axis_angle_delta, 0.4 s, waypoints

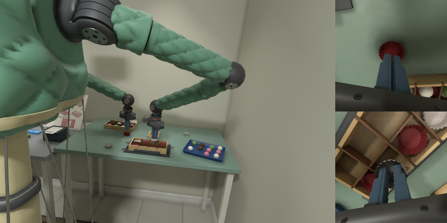R 575 -336 69, 0 0 -100, 50 87 0, 10. L 688 -99 62, 0 0 -100, 26 97 0, 3. Base. Camera -492 -586 541, 95 16 -26, 19 -98 9

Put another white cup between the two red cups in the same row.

right position: 0.1 0.0 -3.5; rotation: -0.22 0.64 0.74 0.4; gripper: 1.3
left position: 0.3 0.1 -3.7; rotation: 0.94 0.34 0.03 0.3; gripper: 0.6
base: 0.0 0.0 -0.1
